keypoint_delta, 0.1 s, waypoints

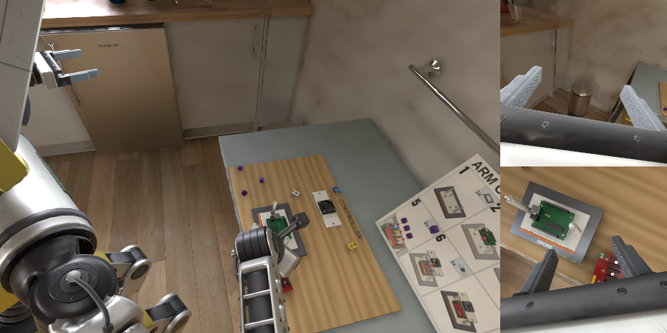R 105 640 290, 33 87 38, 75 0 -66, 76. L -444 472 764, 76 14 64, 64 3 -77, 110. Base. Camera 726, 4 76 65, 100 -5 0

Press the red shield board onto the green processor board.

R497502495509502496498502485 L499500500 B500500500
